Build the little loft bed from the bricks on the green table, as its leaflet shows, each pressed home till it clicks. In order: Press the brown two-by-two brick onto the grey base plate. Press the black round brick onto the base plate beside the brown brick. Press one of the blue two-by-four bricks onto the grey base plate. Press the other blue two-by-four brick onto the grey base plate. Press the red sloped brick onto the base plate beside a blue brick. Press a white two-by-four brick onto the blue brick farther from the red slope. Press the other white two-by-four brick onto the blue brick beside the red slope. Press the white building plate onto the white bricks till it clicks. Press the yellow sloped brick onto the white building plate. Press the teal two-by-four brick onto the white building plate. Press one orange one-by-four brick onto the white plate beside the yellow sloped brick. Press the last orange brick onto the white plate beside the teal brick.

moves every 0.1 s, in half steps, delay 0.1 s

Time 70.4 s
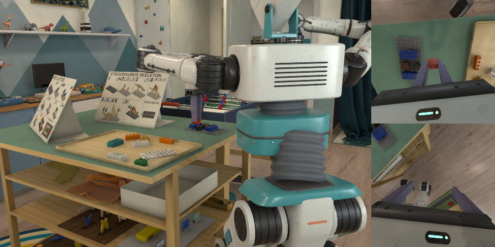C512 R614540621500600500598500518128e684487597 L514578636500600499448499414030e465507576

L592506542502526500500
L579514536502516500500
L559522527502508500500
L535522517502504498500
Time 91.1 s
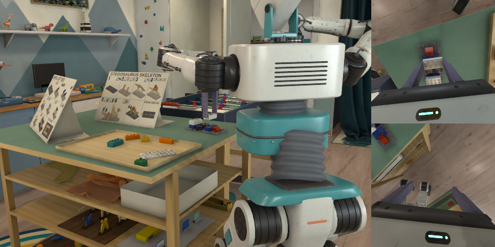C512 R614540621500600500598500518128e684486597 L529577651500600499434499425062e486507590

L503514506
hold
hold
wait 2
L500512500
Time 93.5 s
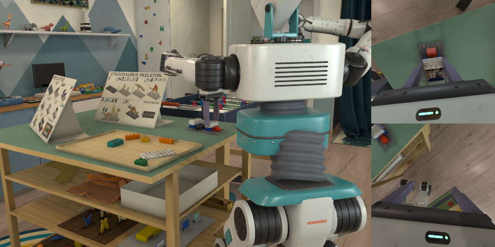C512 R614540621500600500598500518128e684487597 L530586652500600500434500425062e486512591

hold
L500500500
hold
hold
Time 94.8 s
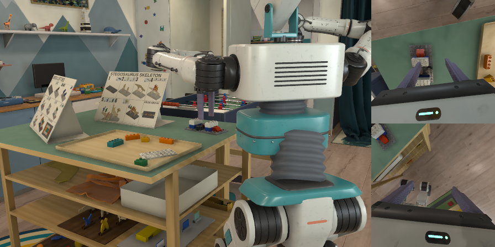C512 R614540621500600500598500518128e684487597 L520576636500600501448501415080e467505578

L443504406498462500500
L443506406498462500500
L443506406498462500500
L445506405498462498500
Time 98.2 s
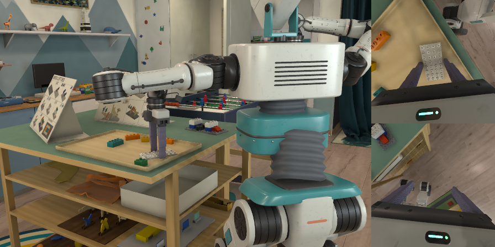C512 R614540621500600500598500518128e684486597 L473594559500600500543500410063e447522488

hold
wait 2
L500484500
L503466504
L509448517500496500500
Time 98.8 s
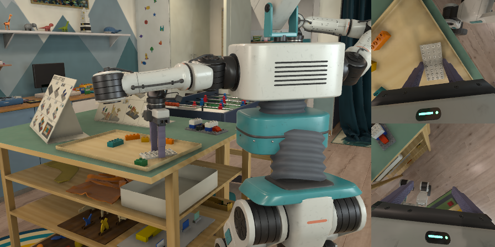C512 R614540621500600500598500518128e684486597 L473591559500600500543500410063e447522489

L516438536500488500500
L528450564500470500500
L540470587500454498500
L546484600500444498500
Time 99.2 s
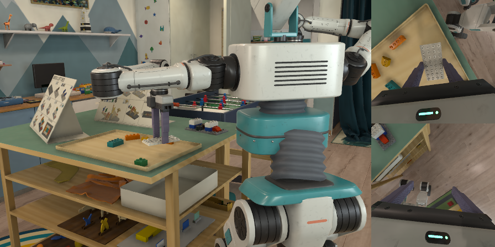C512 R614540621500600500598500518128e684486597 L478580569500600500557500418063e441516507

L548492602500438500500
L548494602502436500500
L546494602502436500500
L547494604502436500500e528472615
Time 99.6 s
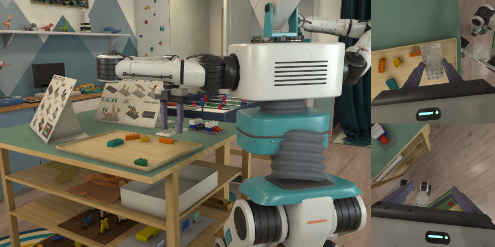C512 R614540621500600500598500518128e684486597 L488578591500600499588499452063e442510536

L549496604502436500500e537468608
L546494602502438502500e544474600
L546494602502438502500
L546494602502436500500
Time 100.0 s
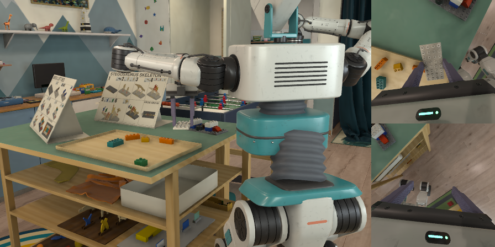C512 R614540621500600500598500518128e684487597 L497577611500600499600500491063e449505554

L546494602504436499500
L544494602504436501500
L545494604502438502500
L544498602502438500500
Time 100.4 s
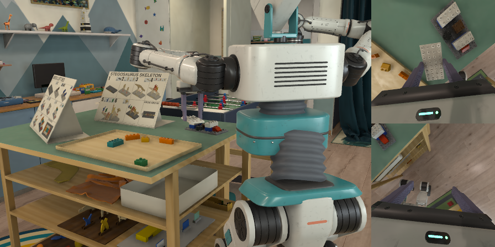C512 R614540621500600500598500518128e684487597 L509576635500600499590500544063e467503578

L544502598502442500500
L536508587502456502500
L529516570502474502500
L515520544504488501500
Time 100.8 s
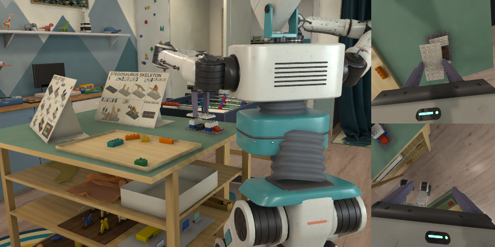C512 R614540621500600500598500518128e684487597 L518576653500600498570501572063e482505588

L505520521
L499512508
L498504502500500500500
hold
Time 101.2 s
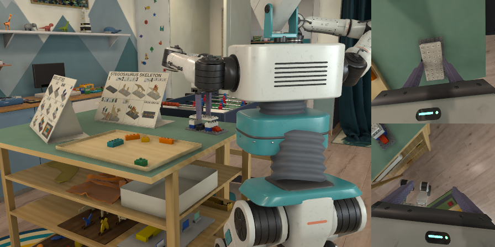C512 R614540621500600500598500518128e684487597 L521580659500600500565500576063e489508591

hold
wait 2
L498500498
hold
L498500500
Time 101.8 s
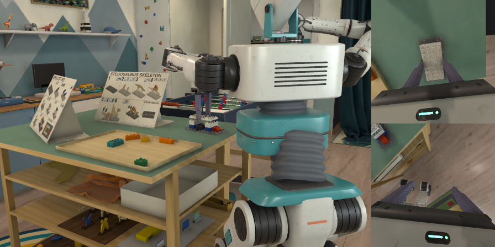C512 R614540621500600500598500518128e684487597 L520580659500600500565500576063e488508591

hold
hold
hold
L500508500
L502514500
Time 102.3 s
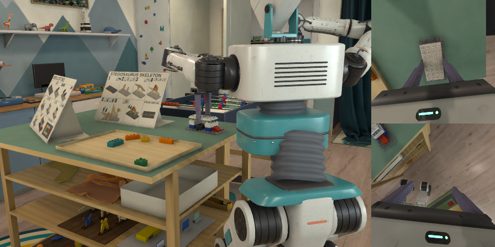C512 R614540621500600500598500518128e684487597 L520580659500600500565500576063e488508591

L502516500
L500512500
hold
hold
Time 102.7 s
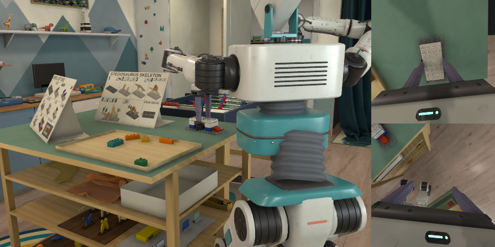C512 R614540621500600500598500518128e684487597 L521583659500600500565500576063e488509591

L500502502
L502498502
L502498502
L500500500
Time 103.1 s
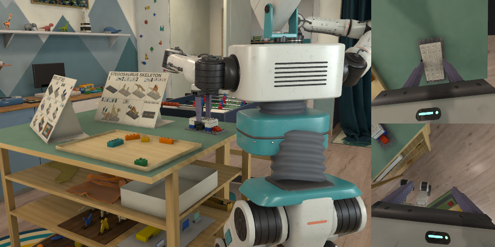C512 R614540621500600500598500518128e684487597 L521583660500600500565500576063e489509592

L498502500
L498506500
L500514500
L500522500
L500534500
L500544500
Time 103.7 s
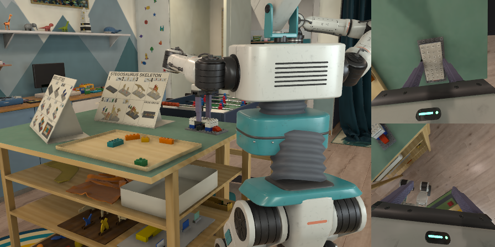C512 R614540621500600500598500518128e684487597 L521583660500600500565500576063e489509592

L500546500
hold
hold
L498550500
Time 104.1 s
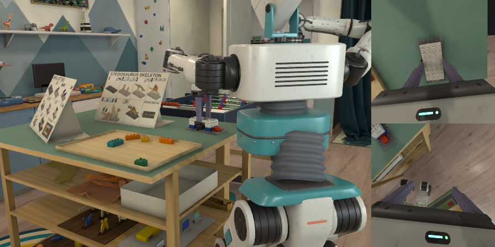C512 R614540621500600501598500518128e684487597 L521583660499600501565500576063e489510592

L500552500
hold
L500550500
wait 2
L500526500
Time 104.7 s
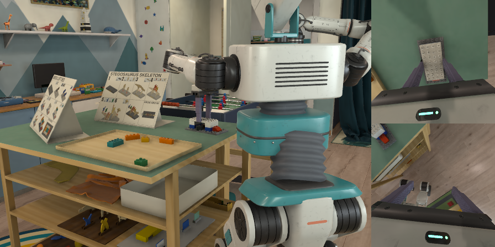C512 R614540621500600501598500518128e684487597 L521583660499600501565500576063e489510592

L500506500498500498511
L500502500
hold
hold
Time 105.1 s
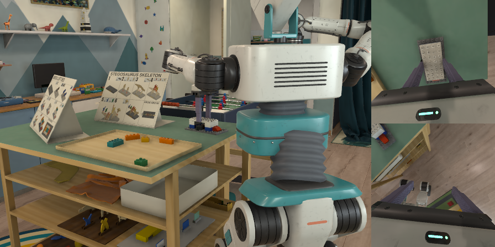C512 R614540621500600500598500518128e684487597 L521583660500600501566500576066e489510592

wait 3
L500500500
hold
hold
L500488500
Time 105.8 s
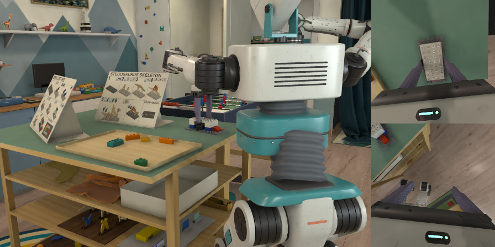C512 R614540621500600500598500518128e684487597 L521583660500600500565500576074e489510592

L502478498
L511472490
L524476482
L536486472
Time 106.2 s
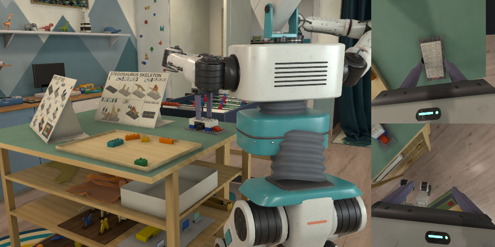C512 R614540621500600500598500518128e684487597 L522579658500600500565500576074e488507591

L539494468
L530500473e498486498
L520502485
L509500493
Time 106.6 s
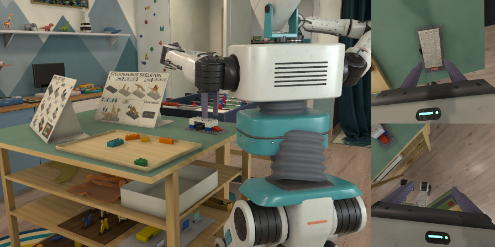C512 R614540621500600500598500518128e684486597 L529578652500600500565500576074e487504590

hold
L500500500
L500502500500500500463
hold
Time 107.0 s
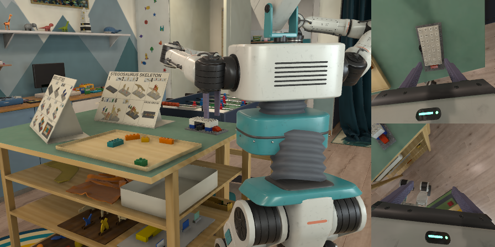C512 R614540621500600500598500518128e684486597 L530578652500600500565500576074e487504590

hold
hold
hold
hold
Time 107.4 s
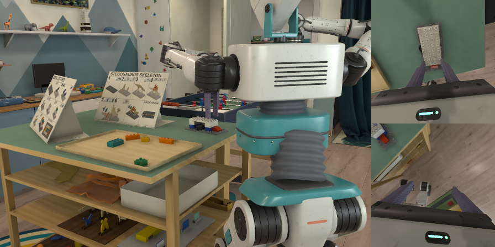C512 R614540621500600500598500518128e684486597 L530578652500600500565500576037e487504590

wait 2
L500508500
L500516500
L500522500
L500524500
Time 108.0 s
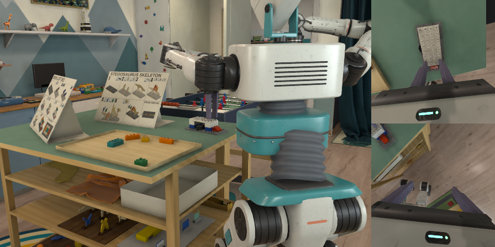C512 R614540621500600500598500518128e684486597 L530580652500600500565500576037e487505591

L500528500
L500534500
L500538500
hold
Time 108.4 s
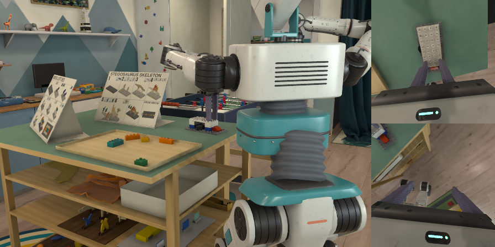C512 R614540621500600500598500518128e684486597 L530581652499600501565500576037e487506591

hold
L500522500
L498506500
L489490508
L475476520
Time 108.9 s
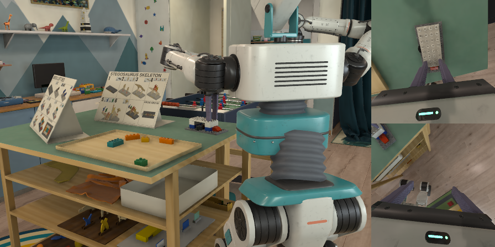C512 R614540621500600500598500518128e684487597 L530581652500600500566500575037e487506591

L454476542
L434490559
L430502559
L439504550
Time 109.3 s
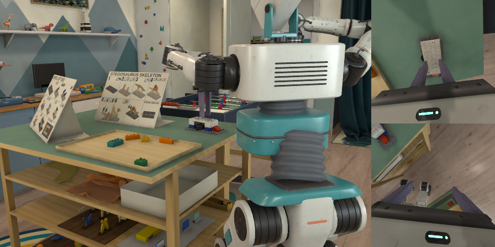C512 R614540621500600500598500518128e684486597 L521577660500600500565500576037e490506592

L461508534
L480514517
L493520507
L496524503
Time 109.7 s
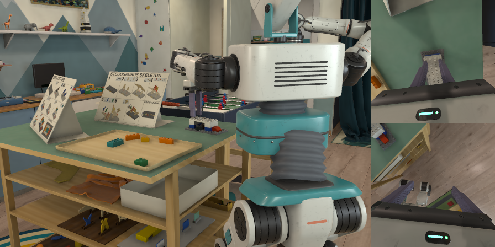C512 R614540621500600500598500518128e684486597 L511580668500600500565500576037e496511594

L500528502
L500536502
L500538502
L500538500
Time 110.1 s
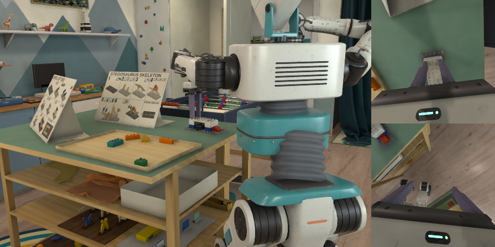C512 R614540621500600500598500518128e684486597 L511581668500600501565500576037e497511595

hold
hold
L500524502
L498506498498502500511
L488482488500504500500
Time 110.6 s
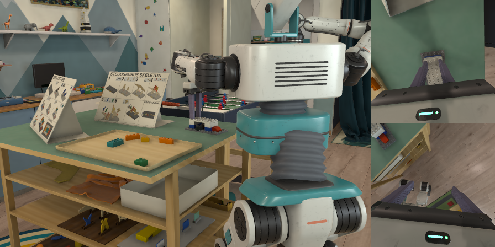C512 R614540621500600500598500518128e684487597 L511581668500600500566500575037e497511595

L473460470500508500500
L452460449500520500500
L436482429500530500500
L427500420500536500500
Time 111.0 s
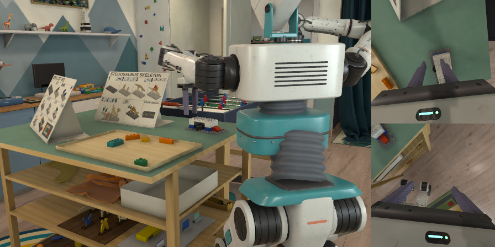C512 R614540621500600500598500518128e684487597 L502575658500600500576500565048e478505586

L427504420500538500500
L427506422498538498500
L427508420498536498500
L427510420498536500500
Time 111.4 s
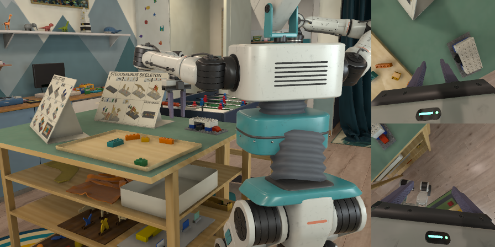C512 R614540621500600500598500518128e684487597 L485576641500600501591499542048e459506570

L429510420498538500500
L429508422498538500500e451504421
L427508422498536500500e457506418
L429510422498536500500e463510417
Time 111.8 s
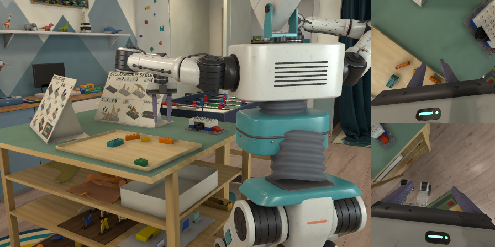C512 R614540621500600500598500518128e684487597 L470578624500600501599500515048e447507552

L431516424498534500500
L441520436498526500500
L454526451498518500500
L473526470
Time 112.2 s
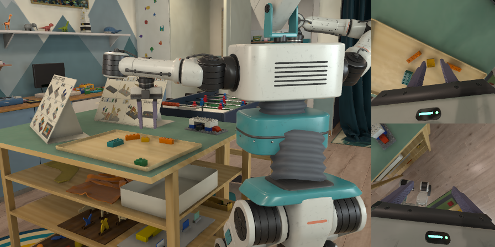C512 R614540621500600500598500518128e684486597 L457582610500600500600500494048e442511536

L488522486500502500500
L495512497
hold
hold
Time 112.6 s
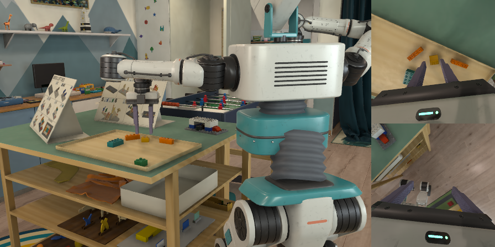C512 R614540621500600500598500518128e684486597 L455585608500600500600500493048e441512534

hold
hold
hold
L502500500
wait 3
L505512503
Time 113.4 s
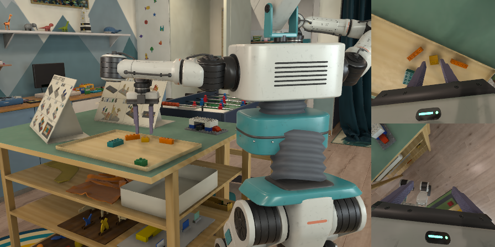C512 R614540621500600500598500518128e684486597 L455585608500600500600500493048e441512534

L509524505
L507530503
L502530500500502500471
L500520500
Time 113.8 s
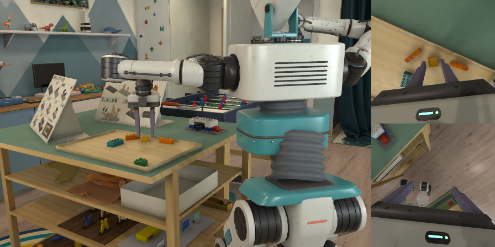C512 R614540621500600500598500518128e684486597 L456590609500600500600500493048e442513536

L500510500
hold
hold
hold
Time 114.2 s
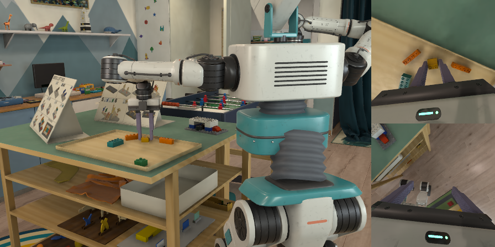C512 R614540621500600500598500518128e684486597 L456592609500600500600500493031e442513536

hold
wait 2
L500486500
L502470502
L509450509500506500500
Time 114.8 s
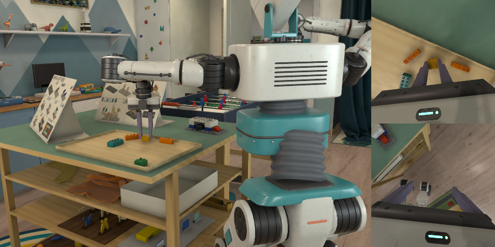C512 R614540621500600500598500518128e684486597 L456589609500600500600500493030e442513535

L519438519498516500500
L536446537498536500500
L552466550500554500500e519474560
L557480556500566500500e525478567
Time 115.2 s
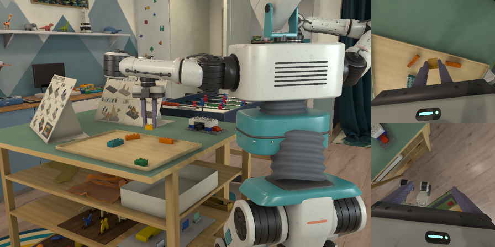C512 R614540621500600500598500518128e684487597 L464578616500600500595500468030e444508544

L558488558500568500500
L558492558502568500500
L557494556502568500500
L557494556502568500500
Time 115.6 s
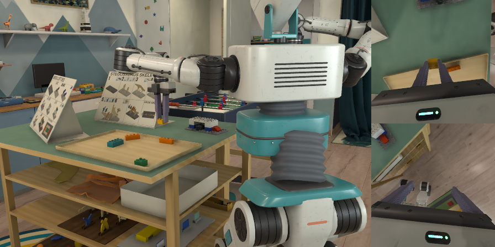C512 R614540621500600500598500518128e684487597 L477576628500600500566500425030e451506558

L558494558500568500500
L558494558500568500500
L557492556502568500500
L557492556502570500500
